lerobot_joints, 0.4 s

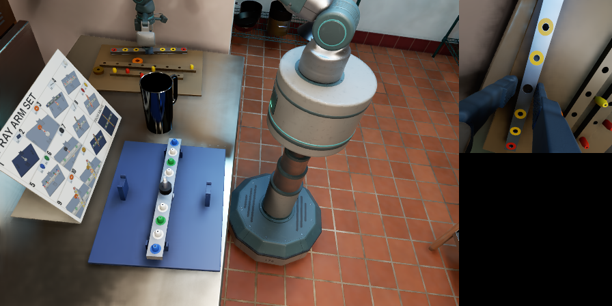R joints 16 67 63 0 50 -33, 708 -189 926, -1 0 -100, -30 95 0, 34. Torso joints 342. Base. Camera 266 1017 1777, 2 -65 -76, -98 -15 10
{"j1.pos": 15.6, "j2.pos": 67.3, "j3.pos": 62.8, "j4.pos": -0.1, "j5.pos": 50.2, "j6.pos": -33.0, "grip.pos": 37, "t1.pos": 342.2, "forward.pos": 0.0, "left.pos": 0.0, "turn_left.pos": 0.0}

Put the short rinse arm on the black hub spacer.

{"j1.pos": 15.7, "j2.pos": 68.3, "j3.pos": 62.1, "j4.pos": -0.1, "j5.pos": 49.8, "j6.pos": -33.1, "grip.pos": 38, "t1.pos": 342.2, "forward.pos": 0.0, "left.pos": 0.0, "turn_left.pos": 0.0}
